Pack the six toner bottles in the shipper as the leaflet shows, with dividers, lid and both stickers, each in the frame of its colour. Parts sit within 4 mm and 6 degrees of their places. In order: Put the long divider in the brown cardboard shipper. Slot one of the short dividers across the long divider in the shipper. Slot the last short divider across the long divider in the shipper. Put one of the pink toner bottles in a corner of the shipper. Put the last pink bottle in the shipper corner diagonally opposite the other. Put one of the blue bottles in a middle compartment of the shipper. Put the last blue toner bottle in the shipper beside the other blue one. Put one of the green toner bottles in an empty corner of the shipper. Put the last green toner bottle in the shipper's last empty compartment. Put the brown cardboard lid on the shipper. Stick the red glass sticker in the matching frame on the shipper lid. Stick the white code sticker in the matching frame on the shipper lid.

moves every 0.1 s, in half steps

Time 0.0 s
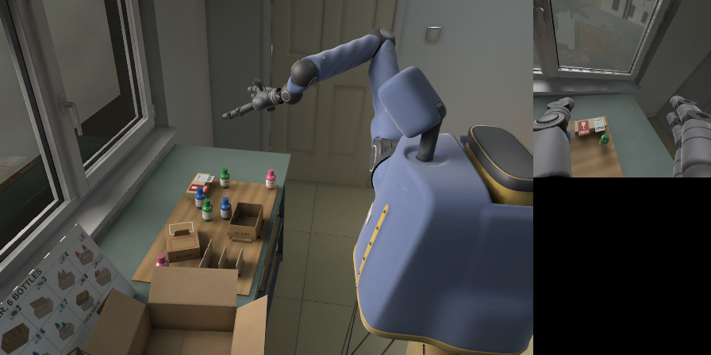C532 R475659638428539558553476581152t500408677i515590678m485590678e609605663

R502496496t500501500i500499500m500499500
Rt500509500i500491500m500491500
R502494496t500512500i500488500m500488500e511506501
R502492496t500511499i500489499m500489499e513502500
Rt500508499i500490499m500490499e509512505
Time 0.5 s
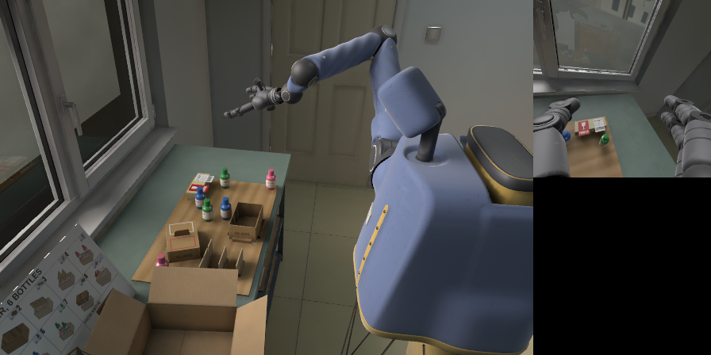C532 R475658638428539558553476581136t500420677i515578678m485578678e610602662

Rt500507500i500489500m500489500
Rt500506500i500488500m500488500
Rt500506500i500488500m500488500
Rt500507500i500488500m500488500
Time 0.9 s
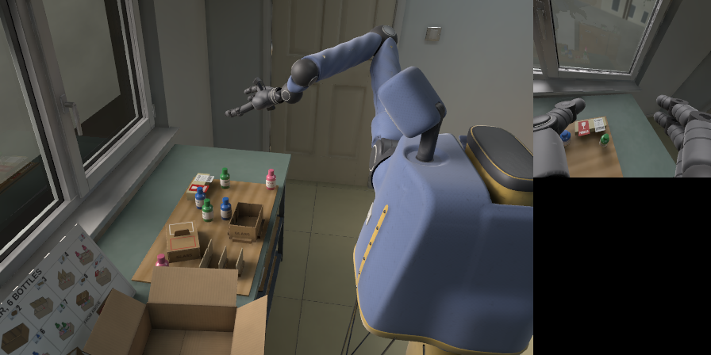C532 R475658638428539558553476581117t500427677i515567678m485567678e611602662

Rt500508500i500488500m500488500
R503494495t500508500i500488500m500488500
R505494493t500509500i500488500m500488500
Rt500509500i500488500m500488500
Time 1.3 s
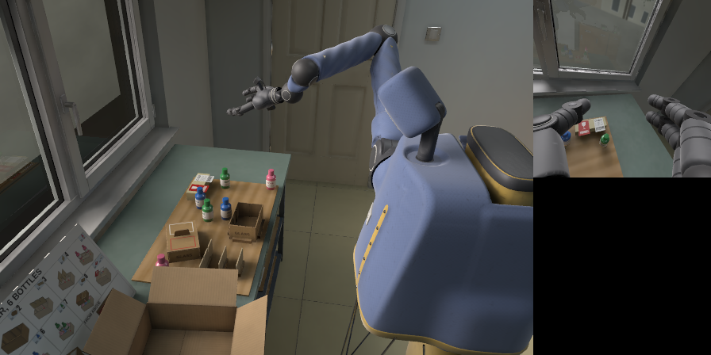C532 R476658638428539558553476582091t500437677i515551678m485551678e611601662

R502496496t500510500i500488500m500488500
Rt500510500i500488500m500488500
Rt500510500i500488500m500488500
Rt500511500i500488500m500488500
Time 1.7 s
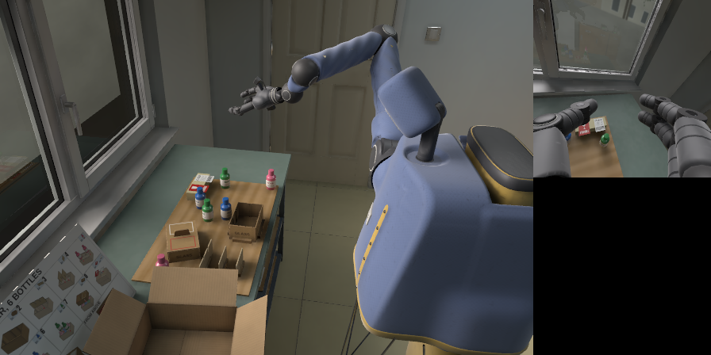C532 R475658638428539558553476581065t500449677i515537678m485537678e611601662

R502492496t500512500i500489500m500489500
R502482496t500512500i500495500m500495500e505506509
R502470496t500512500i500496500m500496500e503494510
R502460496t500512500e504484512
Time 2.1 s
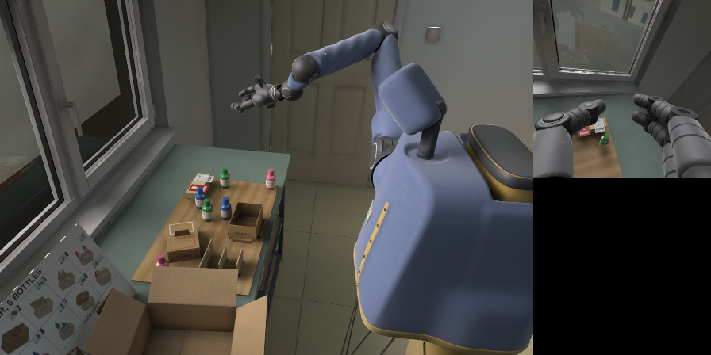C532 R475656638428539558553476581043t500462677i515527678m485527678e611598661

R502452496t500501500i500497500m500497500e506480511
R503444498t500502500i500499500m500499500e507478509
R503448498t500502500i500499500m500499500e507478509
R502450496t500508498i500497499m500497499e506478511
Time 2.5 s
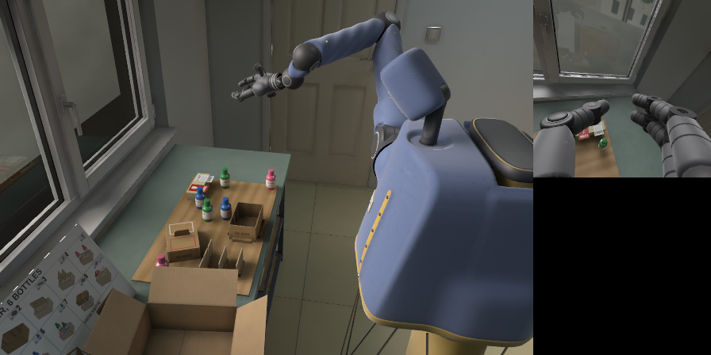C532 R476645638428539558553476581035t500468677i515525678m485525678e611588661

R500452497t500510497i500494498m500494498e503480510
R500454497t500501500i500501500m500501500e504480512
R502456496t500499501e504480512
R503454495e506480511
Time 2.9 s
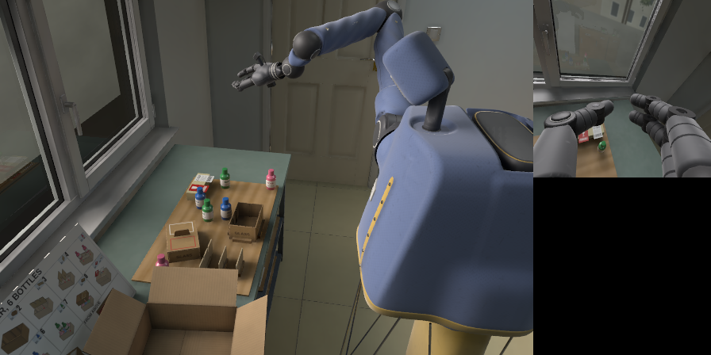C532 R475636638428539558553476582026t500475675i515523677m485523677e611579661

R503458498e504484512
R503456498e504482512
R502452496e506478511
R502454496e503480510
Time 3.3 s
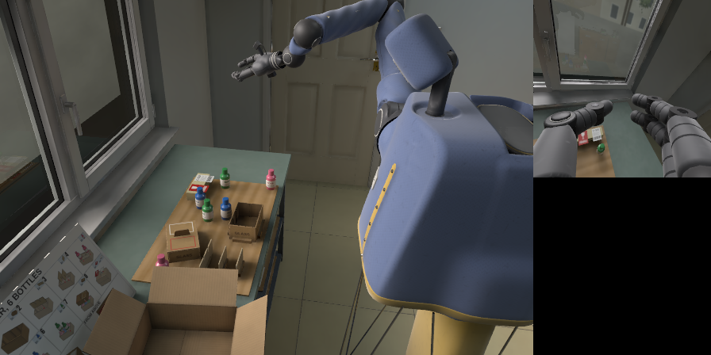C532 R475625638428539558553476582030t500473676i515525678m485525678e611569661

R502456496e504482512
R502454496e506482511
R502456496e506484511
R502462496e503488513
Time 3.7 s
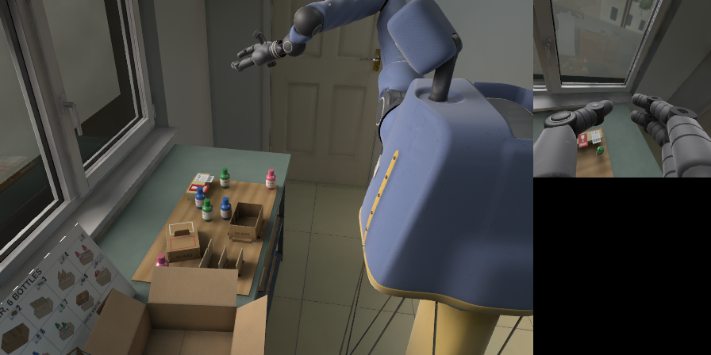C532 R475617638428539558553476581030t500473676i515525678m485525678e611560661

R502472496e500490516
R503484498e501504514
hold
R502496496
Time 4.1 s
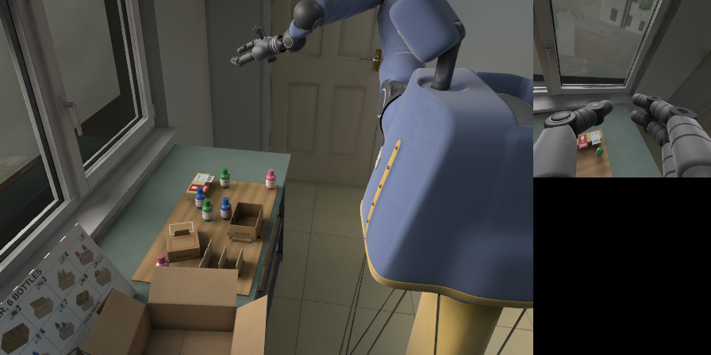C532 R475613638428539558553476581030t500473676i515525678m485525678e610556662

hold
hold
hold
B499498500
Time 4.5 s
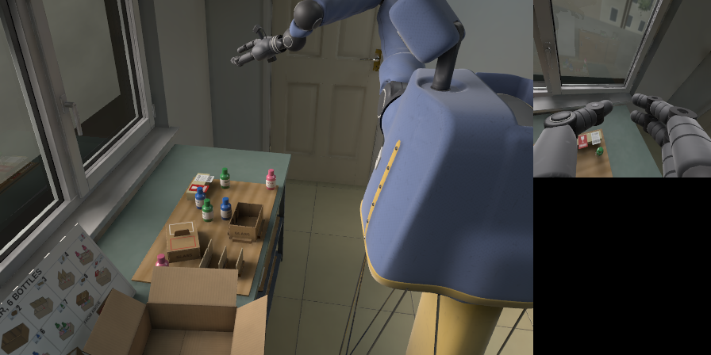C532 R475613638428539558553476581030t500473676i515525678m485525678e610555661

B496493499
B492486497
B488479496
B484473495
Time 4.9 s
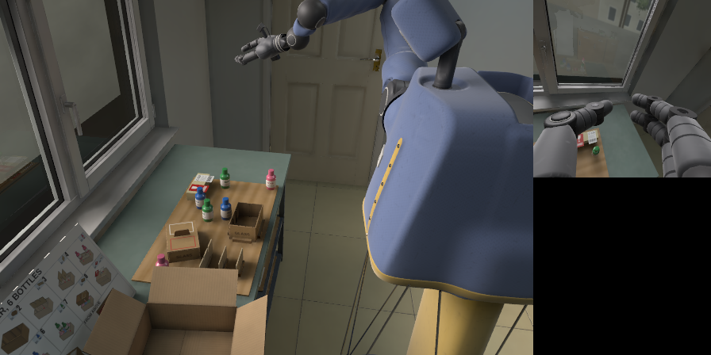C532 R480613644429539559553476581030t500473676i515525678m485525678e616557667

B481467494
B479463493
B477460493
B476459492
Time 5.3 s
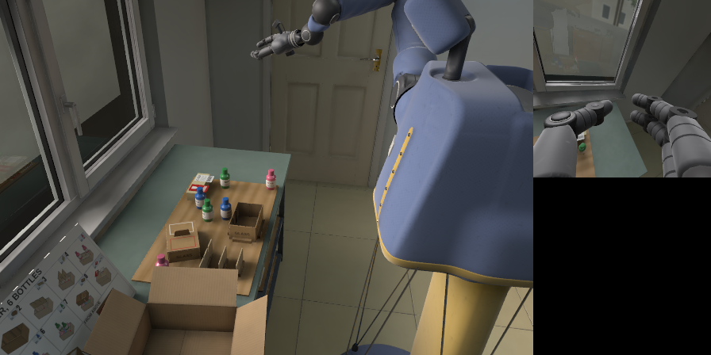C532 R493613659430539560555476580030t500473676i515525678m485525678e630556682

B476458492
B476460492
B478462493
B480466494
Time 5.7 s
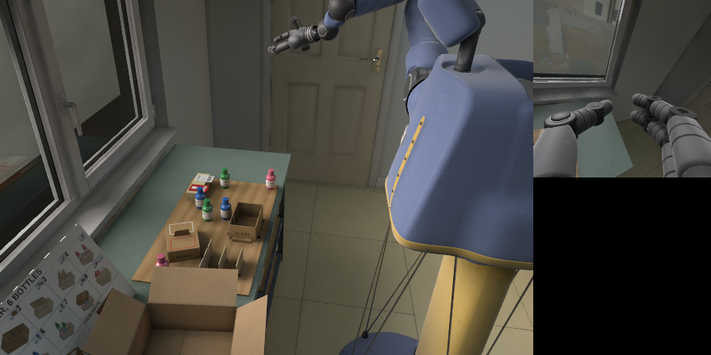C532 R511613681431539561557476579030t500473676i515525678m485525678e647555697

B483471495
B487477496
B491484497
B495492498
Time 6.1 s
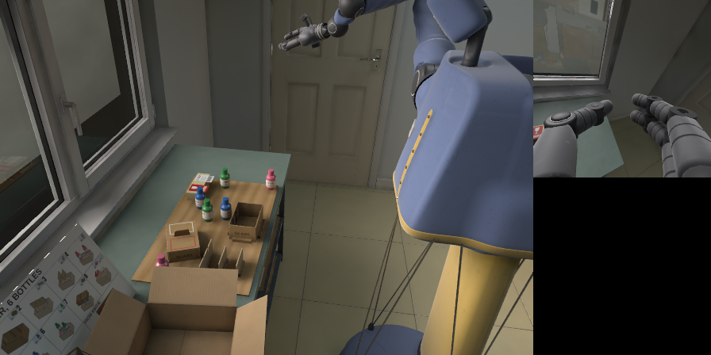C532 R520613692432539562558476578030t500473676i515525678m485525678e656554706

hold
hold
hold
hold
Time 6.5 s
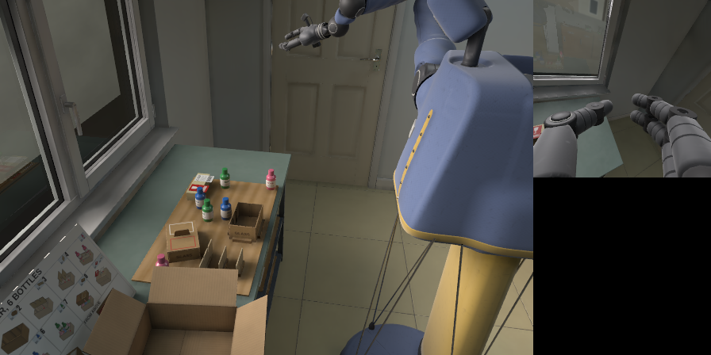C532 R521613691432539562558476578030t500473676i515525678m485525678e657555707

hold
R503498497 E509499
E532497
E564495
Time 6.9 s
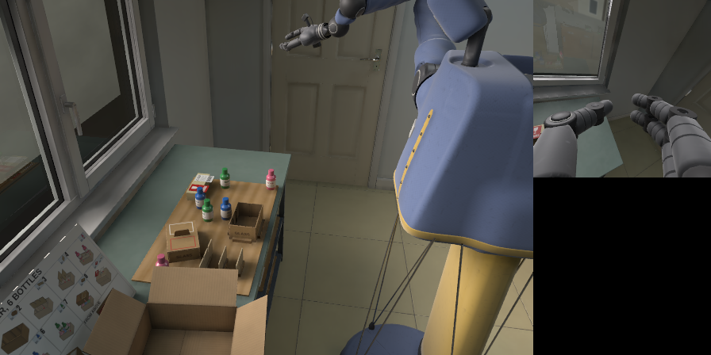C532 R521613692432539562558476578030t500473676i515525678m485525678e657555707

E590493
E598492
E585493
R503496497 E555495
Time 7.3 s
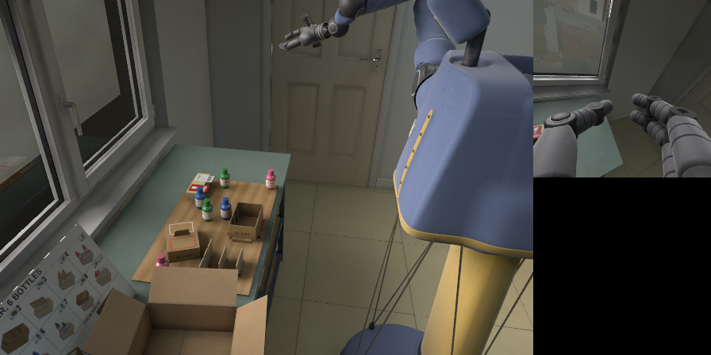C532 R521613692432539562558476578030t500473676i515525678m485525678e657555707

hold
hold
hold
hold
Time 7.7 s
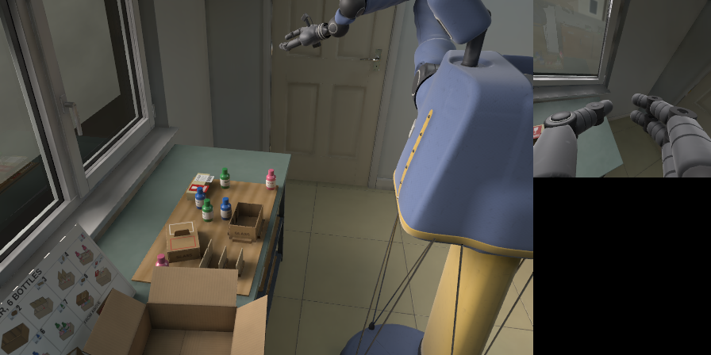C532 R521613692432539562558476578030t500473676i515525678m485525678e657555707

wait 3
R501498496
R501506494496500501500e511528514
R498516492492500502500e516532517
R498524492488498503500e519538514
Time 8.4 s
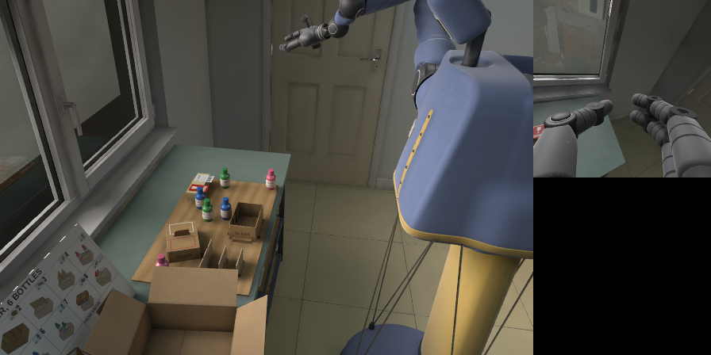C532 R521614691432540561558478578030t500473676i515525678m485525678e658556707

R496534491482498504500e524542515
R495540487479498505500e526546517
R494546483477498505500e529548518
R491548479473496506500e532554518
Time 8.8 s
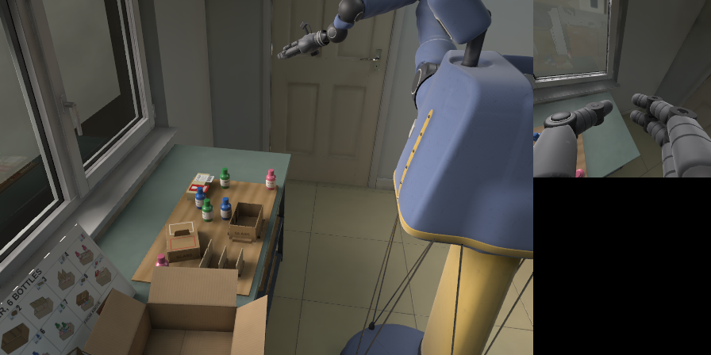C532 R519625689430547554558493581030t500473676i515525678m485525678e661559708

R488552474469496507500e535558519
R487552470467496507500e535558519
R487550468467496509500e535560519
R487548466465496510500e534560517
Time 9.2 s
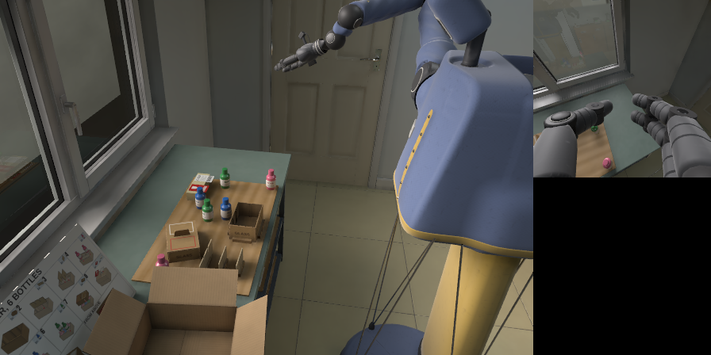C532 R516637684426554540556516582030t500473676i515525678m485525678e666566710

R486544462465496510500e534558515
R485538460466496512500e536554513
R483532461468496511500e531546510
R484526463470496511500e530538508
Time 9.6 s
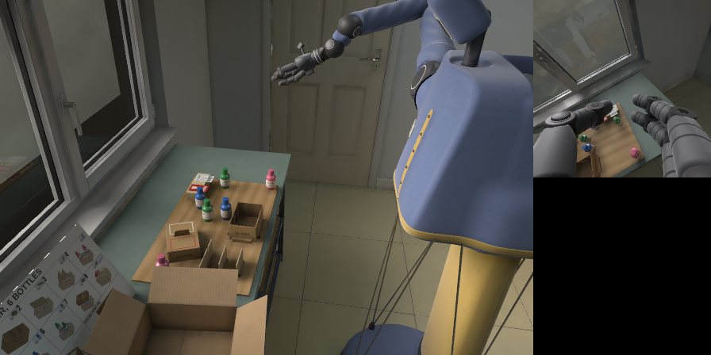C532 R512647676421556524552540576030t500473676i515525678m485525678e670576713

R486522464472496510500
R487516468475496509500
R490512472479496509500
R491506475483498508500
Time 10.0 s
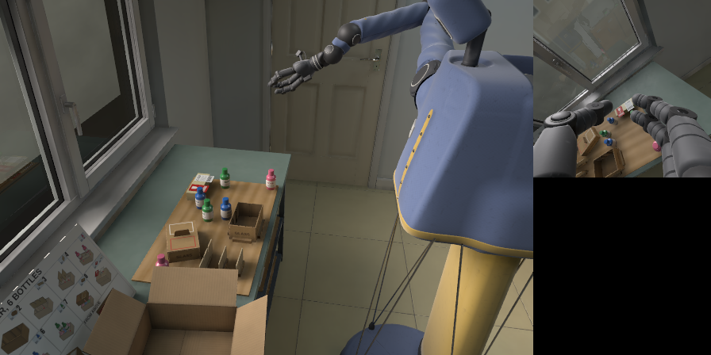C532 R509651669416554512546557567030t500473676i515525678m485525678e673583714

R494504481487498507500
R497502486491498504500e514506497
R500498490494498501500
hold
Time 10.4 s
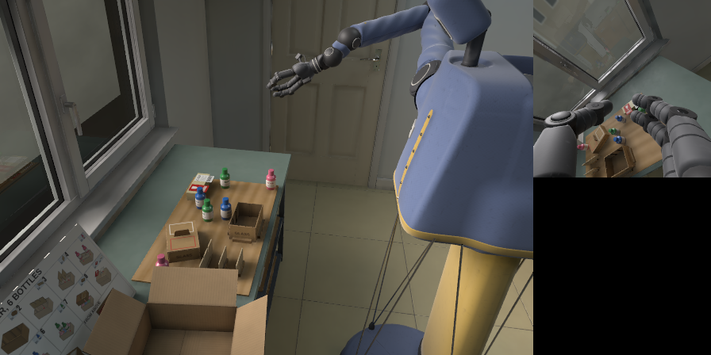C532 R508652666415552507544564563030t500473676i515525678m485525678e674585715

hold
hold
R493504479498502498500
R487510466497506495500
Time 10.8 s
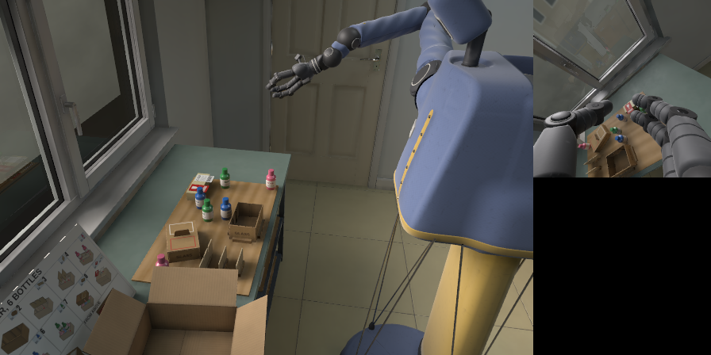C532 R507653664415553507545564562030t500473676i515525678m485525678e672587716

R485510467496506493500
R489506476
R495502478499502496500
R495500477499502496500
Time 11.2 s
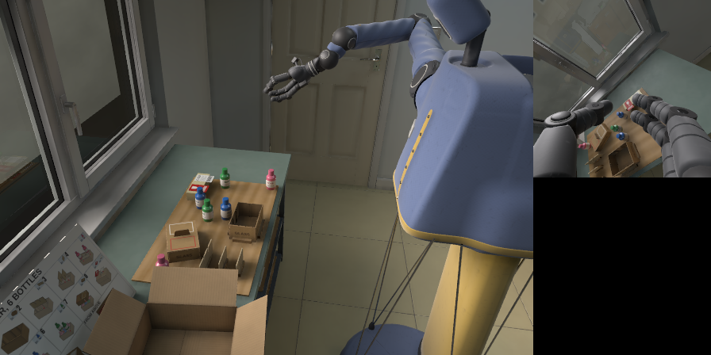C532 R505655659417556508549564560030t500473676i515525678m485525678e662601720

R493502477499504496500
R492504481499504496500
R494506481499504496500
R493502479499504496500
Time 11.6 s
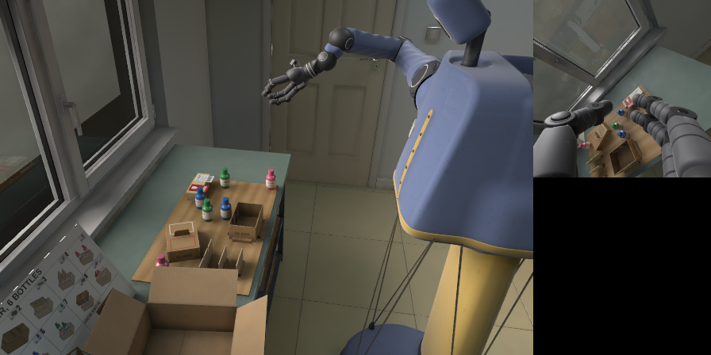C532 R504657656419558509552563558030t500473676i515525678m485525678e649626723

R493502477499504496500e431590494
R493502477499504496500e439564493
R493502479e451538492
R493502479501504496500e459516499
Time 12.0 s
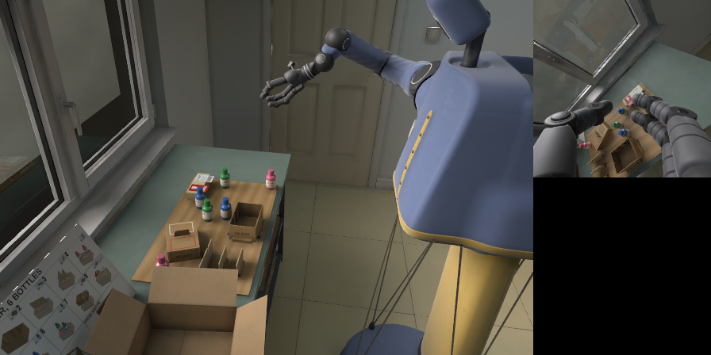C532 R502658652421560510554563556030t500473676i515525678m485525678e634641722

R493502479499504496500e467498497
R493500479499504496500e476488501
R495504478499502496500e480486500
R495502478499502496500e487476505
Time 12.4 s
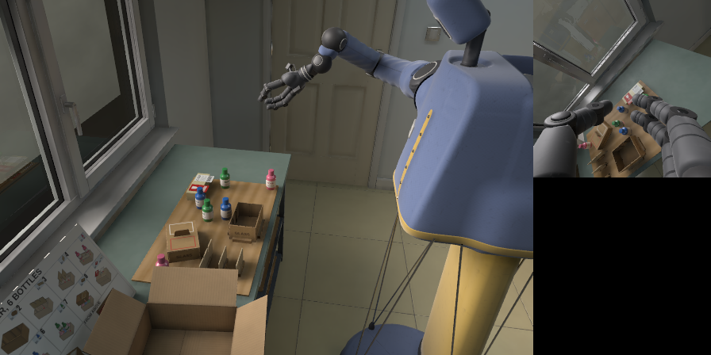C532 R500660649422562511557562554030t500473676i515525678m485525678e625641721

R494502481499502496500e491464504
R494502481499502496500e493460504
R495504478497502497500e494462501
R496504480497502497500e494464501
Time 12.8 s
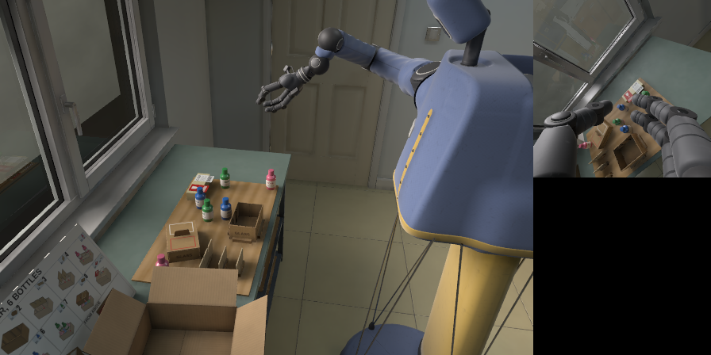C532 R499661646424564512559561553030t500473676i515525678m485525678e619634721

R496502480499502496500e490462502
R496502480499502496500e487464499
R495502478497504497500e490460502
R495504478e491464498
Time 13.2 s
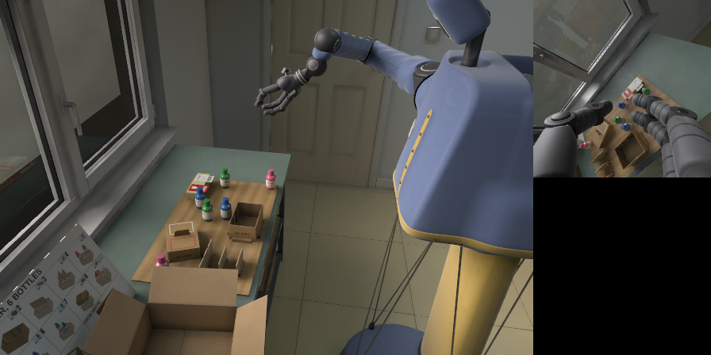C532 R497663642426566512562560551030t500473676i515525678m485525678e613626721

R494502481499502496500e487466499
R494502481499502496500e487466499
R495502478497502497500e489472498
R495504479497502497500e485474499
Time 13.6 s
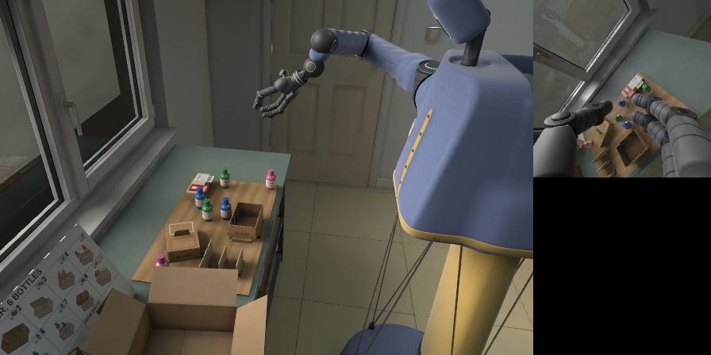C532 R496664638428568513565559548030t500473676i515525678m485525678e607618720

R496504480499502496500
R494502481499502496500e485472495
R493506479499504494500e485462495
R489506470497504495500e466458487
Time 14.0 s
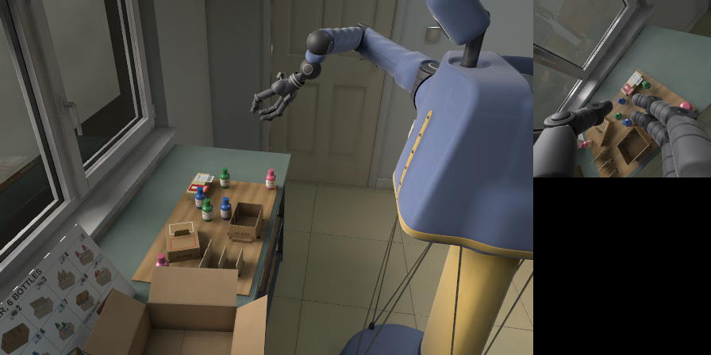C532 R494666634431571514568557546030t500473676i515525678m485525678e601611718

R487510458496506493500e449450480
R484512452496506491500e439442472
R483516450496506491500e438452468
R478516443496508489500e424448459
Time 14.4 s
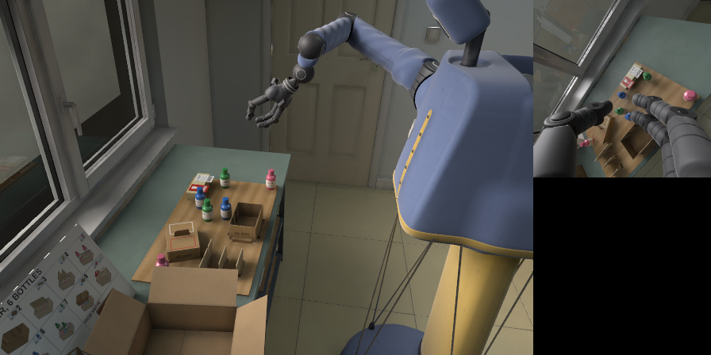C532 R490669626435575514572555542030t500473676i515525678m485525678e586599711

R470524429493512485500e404442445
R466530417492512483500e393448429
R464532412492512481500e396440418
R464532410490514482500e409422411
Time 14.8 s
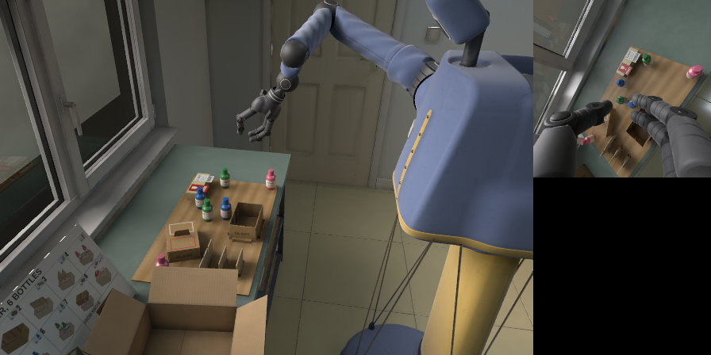C532 R482678607448584515583546530030t500473676i515525678m485525678e562585695

R464530410490514482500e418412403
R464530412492512481500e423426400
R464532410490512482500e428440397
R462536410489514480500e433464406
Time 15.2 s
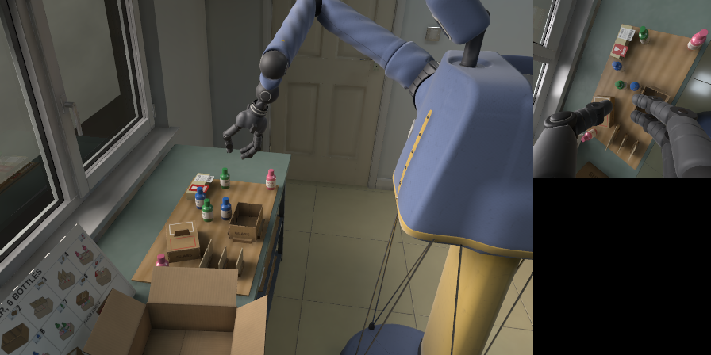C532 R474686588462591515592536518030t500473676i515525678m485525678e543567671

R460534410489514480500e431500417
R462534408490512482500e431530425
R462536408490512482500e436536430
R462536408490514482500
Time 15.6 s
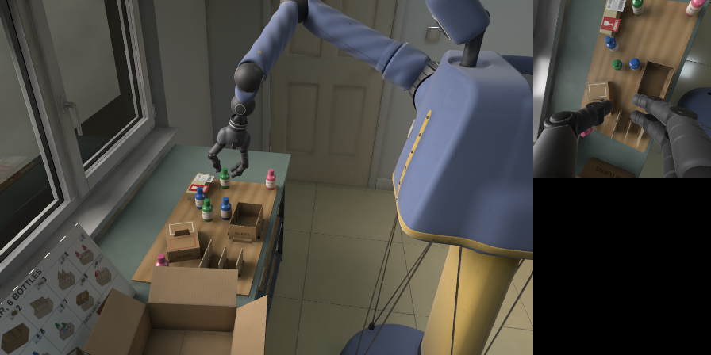C532 R466693571476596512597524508030t500473676i515525678m485525678e528569651

R461534406490514484500
R462534408490514484500
R462536408490514482500e452522412
R462536408490514482500e459512405
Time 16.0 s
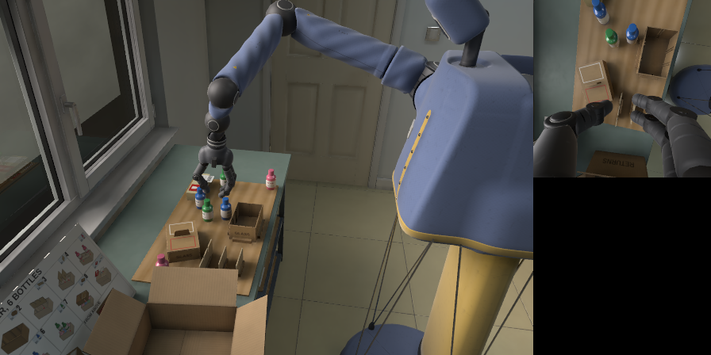C532 R458702551491599507599509495030t500473676i515525678m485525678e515576632

R462534408490514484500e459534413
R463540416490512484500e461554425
R468546429491512486500
R478554445494510491500
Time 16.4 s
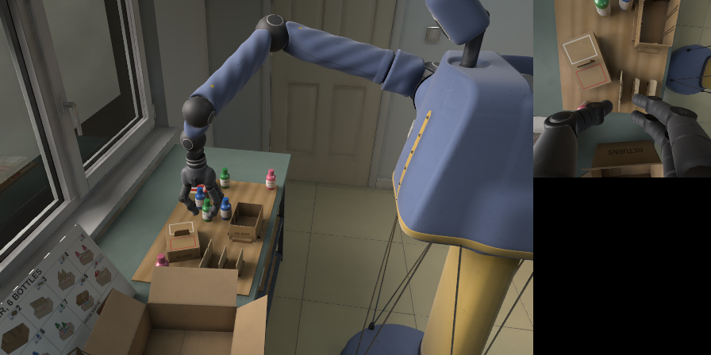C532 R449713531506600500599494484030t500473676i515525678m485525678e507585614

R489550470497504497500
R498538490
R502518498498500502500
R504504499
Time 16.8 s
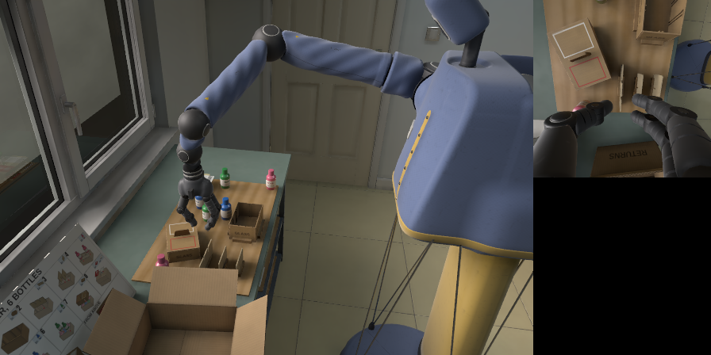C532 R448720528507600499598493483030t500473676i515525678m485525678e504592610

hold
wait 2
R502498498
R502498500
R502500502
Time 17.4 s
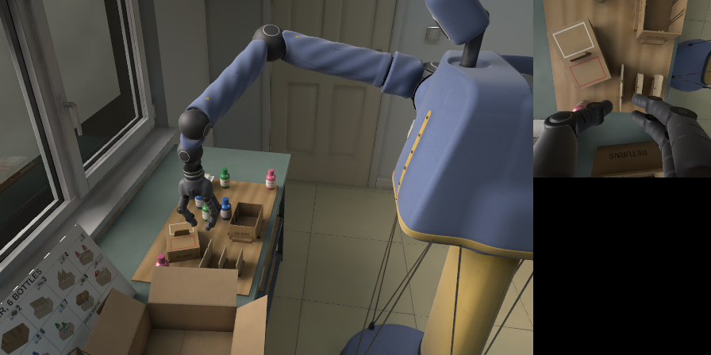C532 R448720529506600498598493483030t500473676i515525678m485525678e504592610

hold
hold
hold
R503518497t500504500i500496500m500496500
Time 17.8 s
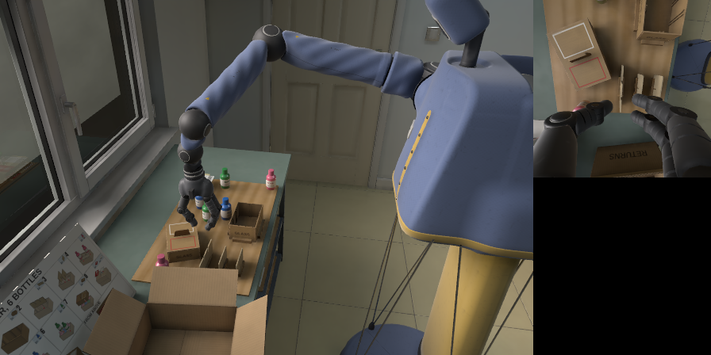C532 R448720529506600498598493483030t500473676i515525678m485525678e504592611

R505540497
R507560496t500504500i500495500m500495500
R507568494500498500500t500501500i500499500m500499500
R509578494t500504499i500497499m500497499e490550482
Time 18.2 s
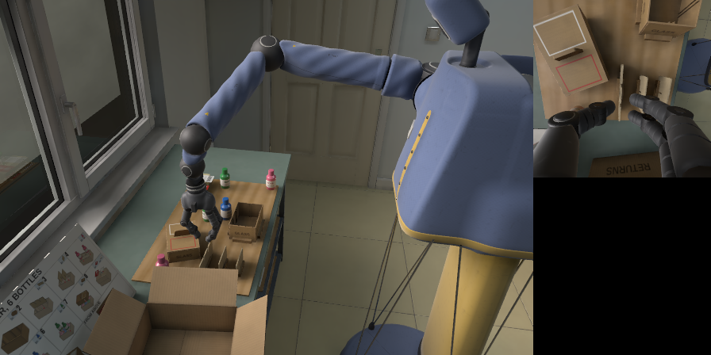C532 R449735528507600499598493484021t500477676i515521678m485521678e503601609

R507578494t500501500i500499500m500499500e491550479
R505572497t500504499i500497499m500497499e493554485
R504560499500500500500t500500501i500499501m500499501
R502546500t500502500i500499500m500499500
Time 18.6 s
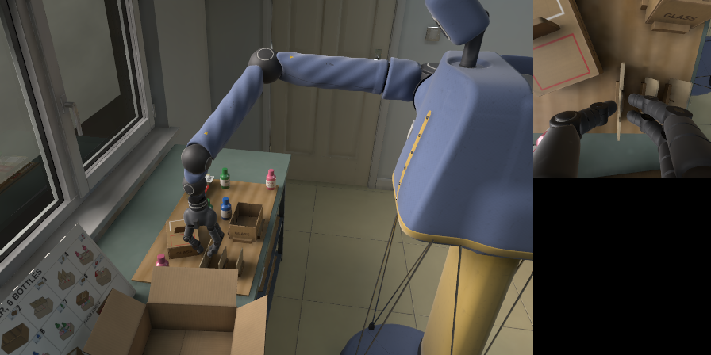C532 R450750528508600499598492484017t500480676i515519678m485519678e501610607

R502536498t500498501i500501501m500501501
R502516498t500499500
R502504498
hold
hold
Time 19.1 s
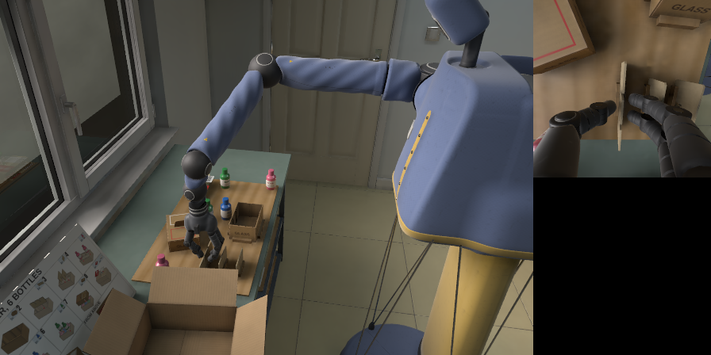C532 R450754528507600499598493484019t500479676i515520678m485520678e501614606

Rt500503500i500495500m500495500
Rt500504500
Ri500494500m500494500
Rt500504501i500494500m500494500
